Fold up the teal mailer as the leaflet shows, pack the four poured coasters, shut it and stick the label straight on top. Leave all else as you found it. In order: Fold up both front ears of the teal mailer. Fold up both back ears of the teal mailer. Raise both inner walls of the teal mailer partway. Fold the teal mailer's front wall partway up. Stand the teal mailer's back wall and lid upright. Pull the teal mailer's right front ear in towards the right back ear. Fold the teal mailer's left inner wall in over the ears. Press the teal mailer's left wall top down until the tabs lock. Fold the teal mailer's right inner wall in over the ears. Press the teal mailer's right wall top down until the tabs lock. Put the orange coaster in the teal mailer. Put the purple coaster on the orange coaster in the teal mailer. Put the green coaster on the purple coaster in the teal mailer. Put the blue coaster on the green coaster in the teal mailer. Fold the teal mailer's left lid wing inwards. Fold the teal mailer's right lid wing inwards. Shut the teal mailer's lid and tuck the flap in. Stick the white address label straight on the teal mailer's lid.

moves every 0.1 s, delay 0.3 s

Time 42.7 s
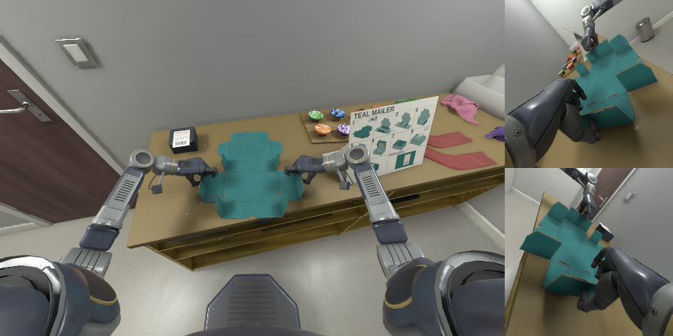C551 R541642350469595508408468522031t517515607i516577608m506544574r490540566l479539560e591617269 L453642348531595509409532473030t517485607i516422607m506456574r490460566l479461559e400614264 E499551

R498513498499496494500t499501499 L503513498499504506500t499499499
R498504498500497497500 L502504499
R498494498 L502495499500501501500
R497487499t500501499 L503488499t500498499
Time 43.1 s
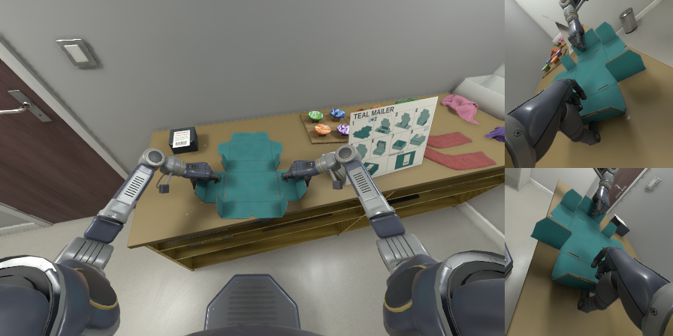C551 R541650349482598503403481516030t516515607i516577608m506544574r490540566l479539560e592615273 L454649347518598504404518478032t517486607i516422607m506456574r490460566l479461559e399611269 E499551

R496483500 L505483499
R493481499 L507480500e495493506
R490480498t500501499 L509480499e495492507
R487480498 L512481499t500498499
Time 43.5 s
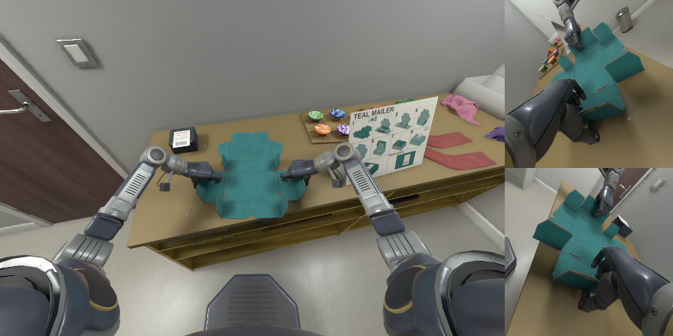C551 R540647349483599503402483515030t515516607i516577608m506544574r490540566l479539560e593614274 L455647347516599503403517480030t516485607i516422607m506456574r490460566l479461559e399610270 E499551

R486482499 L514482499
R484485499 L516484499
R482486499t501502499e499495508 L519486500t500498499
R481489499e499495509 L520489500
